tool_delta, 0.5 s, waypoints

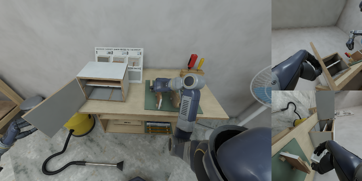R 140 430 467, 7 75 66, -100 3 8, 30, tips 15 24 124, 23 69 125, 7 70 125, -10 40 66, -21 39 60. L -490 484 275, 67 29 68, -20 96 -22, 7, tips 19 -35 124, 20 -55 125, 4 -59 127, -12 -50 122, -28 -52 109. Base. Head -20 43. Camera 598, 0 68 73, 100 0 0

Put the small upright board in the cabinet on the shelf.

R505476526499502503500t500500500i500500500m500499500r500500500l501500500 L499501502500500501493t492490496i500507498m501509496r500500500l500500500 B500500500
